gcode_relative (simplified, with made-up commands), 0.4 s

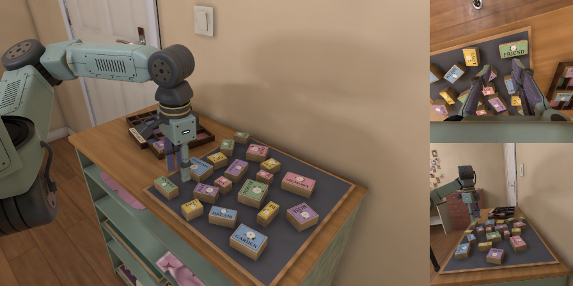R 526 -94 88, 1 0 -100, 47 89 1, 41. Base. Camera 107 -429 494, 73 42 -53, 50 -87 0

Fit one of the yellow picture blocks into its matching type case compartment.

G91 G1 X-36.6 Y-48.1 Z-14.4 A0.2 B0.2 C-1.0 S41.2
